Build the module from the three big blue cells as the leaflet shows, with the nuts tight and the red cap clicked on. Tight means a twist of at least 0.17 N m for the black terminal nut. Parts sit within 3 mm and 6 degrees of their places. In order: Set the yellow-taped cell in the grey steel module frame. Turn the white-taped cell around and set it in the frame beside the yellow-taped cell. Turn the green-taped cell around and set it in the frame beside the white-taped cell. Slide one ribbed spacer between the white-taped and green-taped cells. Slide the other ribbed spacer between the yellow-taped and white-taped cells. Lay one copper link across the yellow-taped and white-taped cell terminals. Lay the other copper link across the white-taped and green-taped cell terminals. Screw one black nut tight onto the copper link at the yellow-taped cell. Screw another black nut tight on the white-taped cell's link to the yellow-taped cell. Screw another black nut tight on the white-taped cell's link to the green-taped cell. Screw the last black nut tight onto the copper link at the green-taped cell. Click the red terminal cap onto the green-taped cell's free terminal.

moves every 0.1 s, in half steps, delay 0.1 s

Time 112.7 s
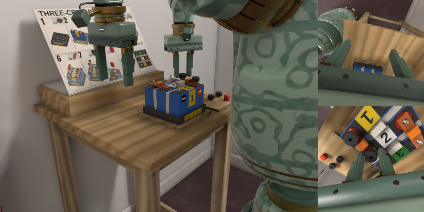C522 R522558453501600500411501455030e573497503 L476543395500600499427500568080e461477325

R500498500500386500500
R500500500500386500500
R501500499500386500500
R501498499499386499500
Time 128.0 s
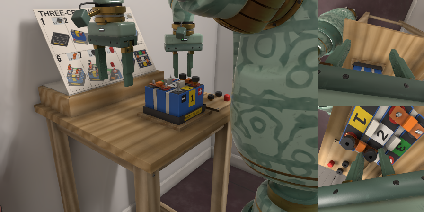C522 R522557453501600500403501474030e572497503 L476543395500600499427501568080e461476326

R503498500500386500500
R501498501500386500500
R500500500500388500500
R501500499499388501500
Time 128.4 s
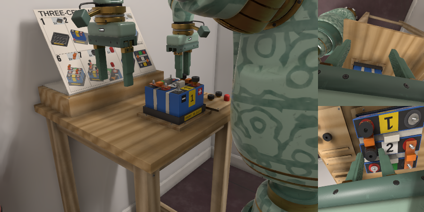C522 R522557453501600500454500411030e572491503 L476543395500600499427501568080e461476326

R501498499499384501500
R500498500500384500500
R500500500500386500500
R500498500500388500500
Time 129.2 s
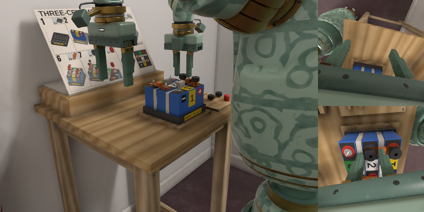C522 R522557453501600499593499464030e572481501 L476543395500600499427501568080e461476326

R500500500500388500500
R501500499500386500500
R501498499500386500500
R500498500500392500500
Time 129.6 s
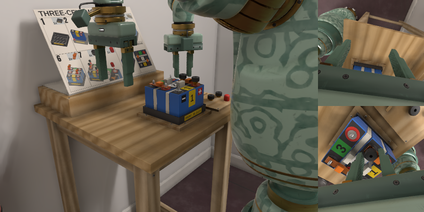C522 R522557453500600500590500544030e571477499 L476543395500600499427501568080e461476326

R500498500499410499500
R500498500500436500470
R503500500500488500500
R503500500500538500500
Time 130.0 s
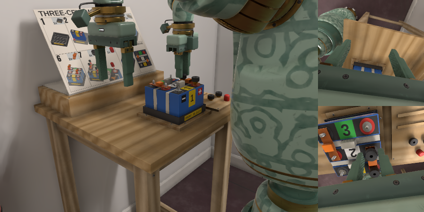C522 R521557453500600500563500578023e571476499 L476543395500600499427501568080e461476326

R501500499500576500500
R501500499500598500500
R501500499500610500500
R501500499500614500500
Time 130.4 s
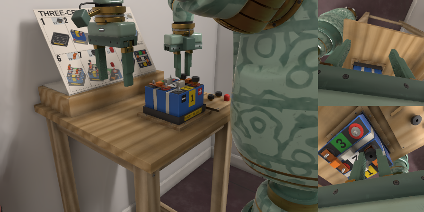C522 R522557454501600500598500522023e571478500 L476543395500600499427501568080e461476326

R501500499500612500500
R501500499500614500500
R501500499500614500500
R501500499500614500500
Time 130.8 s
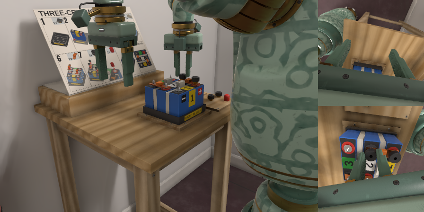C522 R522557454501600499582499443023e572482501 L476543395500600499427501568080e461476326

R500500497500614500500
R500500497500614500500e500530506
R500500497500612500500
R499500499500614500500
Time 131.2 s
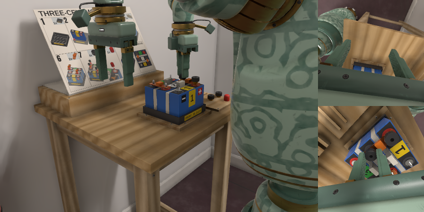C522 R522557454501600499513499401023e572487502 L476543395500600499427501568080e461477326

R499500499501614501500
R499500499501614501500
R499500499500614500500
R500500500500614500500
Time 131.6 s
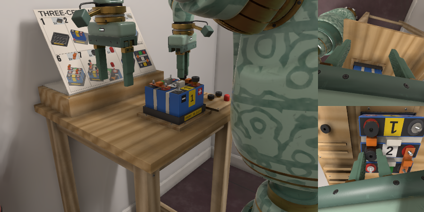C522 R522557454501600499434500424023e572493503 L476543395500600499427500568080e461477325

R501500499500612500500
R500500497500614500500
R499500499500614500500
R499500499500606500500
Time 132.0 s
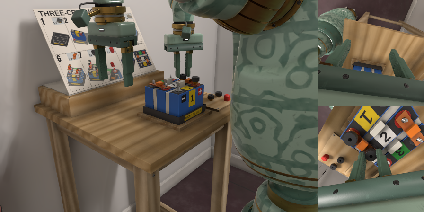C522 R522557454501600500400501498022e573499504 L476543395500600499427501568080e461477325

R501500499500588500500
R501500499500568500500
R501500499500538500500
hold
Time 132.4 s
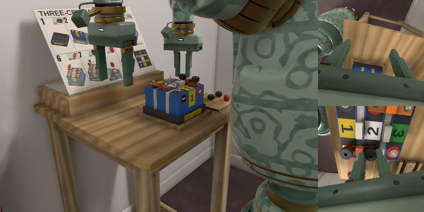C522 R522557454501600500411501546022e573502504 L476543395500600499427501568080e461477325

hold
hold
R501500499500476500510
R501500499500450500507
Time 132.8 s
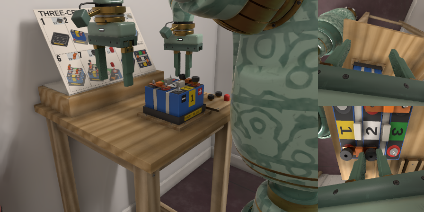C522 R522558453501600500409501541033e573502504 L476543395500600499427501568080e461477326

R500498500500426500500
R500498500500410500500
R500498500500400500500
R501500499500396500500
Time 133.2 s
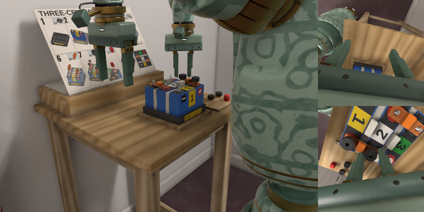C522 R522557453501600500402501480029e573497504 L476543395500600499427501568080e461477325

R501498499499396499500
R500498500499396499500
R500498500500394500500
R500500500499394501500
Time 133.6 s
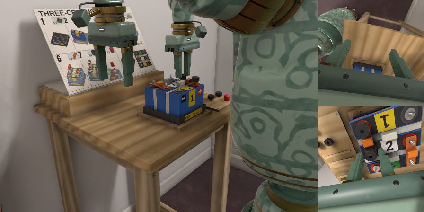C522 R522557453501600500444500417029e572491503 L476543395500600499427501568080e461477325

R500498500499396501500
R503498500500396500500
R501498499500394500500
R500500500500396500500
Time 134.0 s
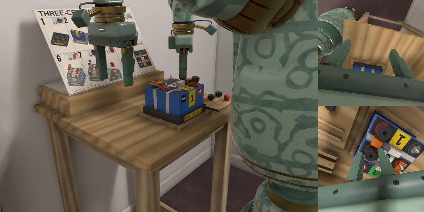C522 R522557453501600500517499401029e572486502 L476543395500600499427501568080e461477326

R500500500500396500500
R500498500500394500500
R503498500499394499500
R503498500499396499500
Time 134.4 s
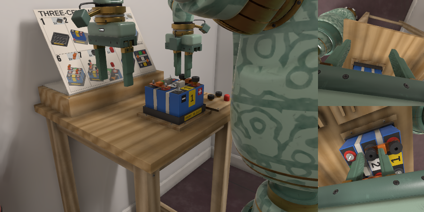C522 R522557453501600500581499441029e572482501 L476543395500600499427501568080e461477326

R500500500500398500500
R500500500500402500500
R501500499500418500500
R501498499500444500470
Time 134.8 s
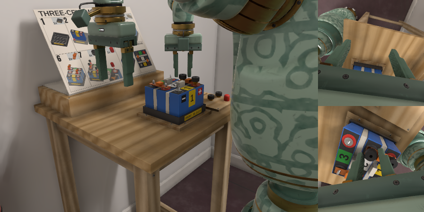C522 R522557453501600500600499507029e571479500 L476543395500600499427501568080e461477325

R500498500500508500500
R500498500500572500500
R500500500500604500500
R500500500500608500500
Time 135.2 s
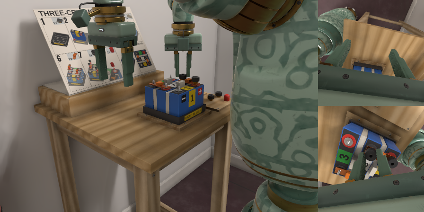C522 R522557453501600500596499471023e571480500 L476543395500600499427501568080e461477325

R501500499500608500500
R501498499501608501500
R501498499501608501500
R501500499500608500500
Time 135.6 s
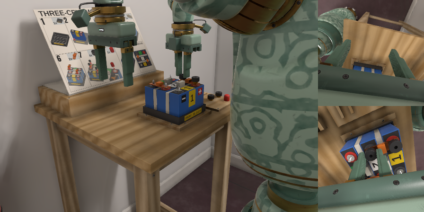C522 R522557453501600500547499412023e572484502 L476543395500600499427501568080e461477325

R501500499500608500500
R501498499500608500500
R501498499500608500500
R501498499500608500500
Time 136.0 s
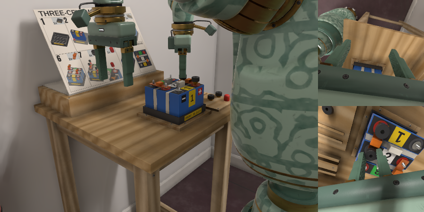C522 R522557454501600499470500405023e572489503 L476543395500600499427501568080e461477325

R501498499500608500500
R501498499500606500500e503532503
R500498497501586499500
R500498497500566500500
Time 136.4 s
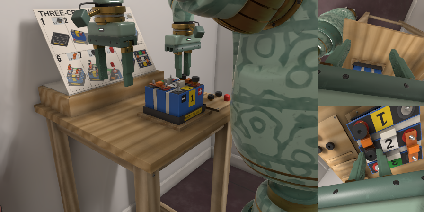C522 R522557454501600500414501449023e573495503 L476543395500600499427500568080e461476326

R500498497500550500500
R500500500500538500500
R500500500500526500500
R501500499500516500500
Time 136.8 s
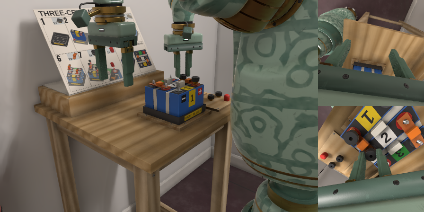C522 R522557454501600500403501477022e573497503 L476543395500600499427501568080e461476326

R501500499500510500500
R500500500500510500500
R500500500500512500500
R500500500500514500500
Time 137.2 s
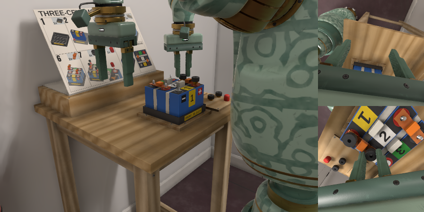C522 R522557453501600499401501485021e573497503 L476543395500600499427500568080e461476326

R500500500500520500500
R500500500500528500500
R500500500500498500500
hold
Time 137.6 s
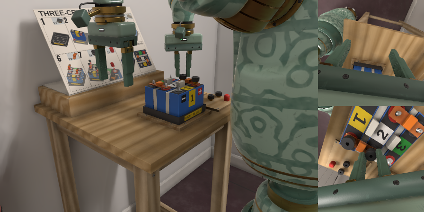C522 R522557454501600499400501494021e573498504 L476543395500600499427501568080e461476326

hold
hold
hold
R501500499500510500500
R501500499500520500500
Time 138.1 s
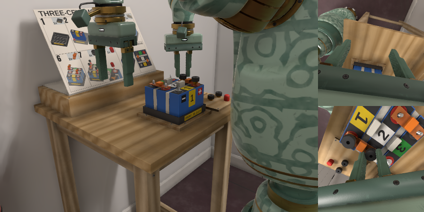C522 R522557454501600499400501493021e573498504 L476543395500600499427500568080e461476326

R500500500500518500500
hold
hold
hold
R500500500500502500510
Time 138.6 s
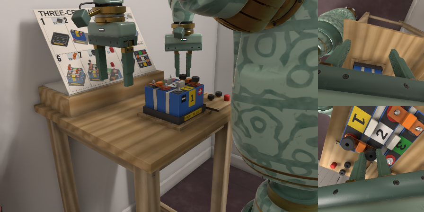C522 R522557454501600499400501500021e573499504 L476543395500600499427500568080e461476326

R500500500500502500509
hold
R501498499
R501488499
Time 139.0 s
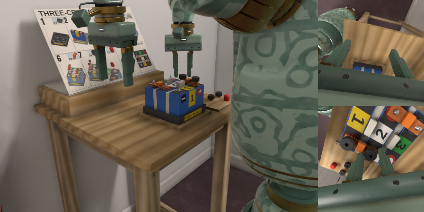C522 R522557454501600499400501501030e573499504 L476543395500600499427501568080e461476326

R503472500
R510462505500482500500
R523462514500454500500
R533478521500432500500
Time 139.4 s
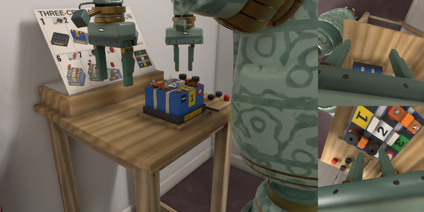C522 R524551455501600499401501485030e575493505 L476543395500600499427501568080e461476326

R539500524500420500500
R540514526500416500500
R541520527500414500500
R541520527500414500500
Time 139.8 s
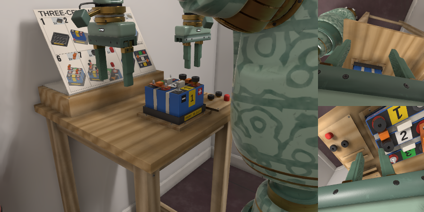C522 R532553460500600500427500431030e584490509 L476543395500600499427501568080e461476326

R541520527500414500500
R541520527500414500500
R541522527500414500500
R541526527501414499505
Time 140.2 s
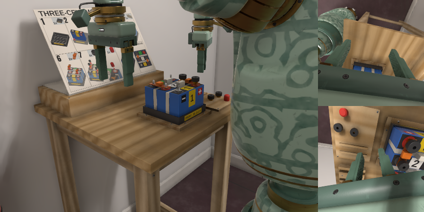C522 R541557466500600499483499401030e594489513 L476543395500600499427501568080e461476325

R538530527503414500500
R536544524500420500500
R530564521500432500500
R522568515500452500500
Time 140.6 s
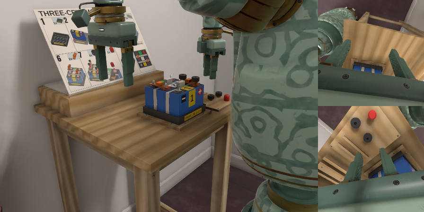C522 R548567471500600500540500408035e602491514 L476543395500600500427500568080e461476325

R510552507500476500500
R504534502
hold
hold
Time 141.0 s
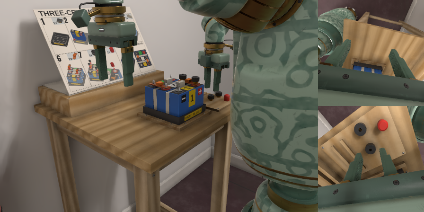C522 R550575472500600500549500413035e602495515 L476543395500600499427501568080e461476326

hold
R500514500
R499530501
R500536503
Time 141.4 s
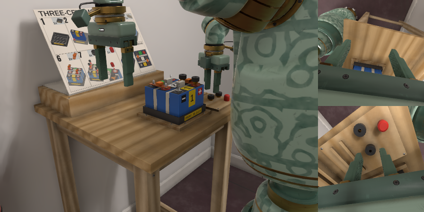C522 R550578472500600500549500413035e602496515 L476543395500600499427500568080e461476326

R499530501
R501518499
R501506499501500501464
hold
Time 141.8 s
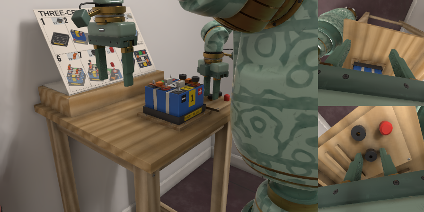C522 R550583473500600500549500413031e601499514 L476543395500600499427501568080e461476326

hold
hold
R500496500
R500480500
R496462498500494500500
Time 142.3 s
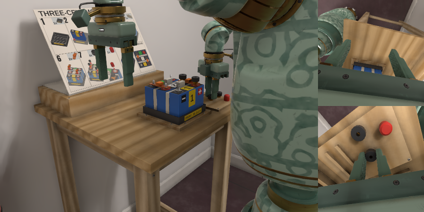C522 R550582473500600500549500413021e601498515 L476543395500600499427501568080e461476326

R482440492500472500500
R465426486500448500500
R453420481500428497500e451430482
R444420478500418497500
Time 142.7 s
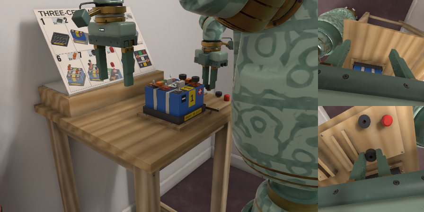C522 R545569471499600500571501429021e596487513 L476543395500600499427500568080e461476326

R442422475501414499500
R443426471500412500500
R442436463500412500500
R441450454500414500500
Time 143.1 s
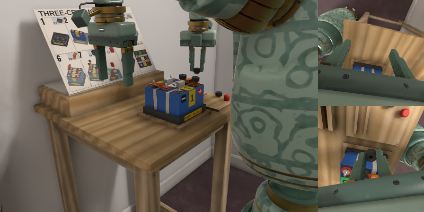C522 R532553465500600500599500485021e585475506 L476543395500600499427501568080e461476326

R440468444500414500500
R438480435500412500500
R438490427500412500500
R438498421500414500500
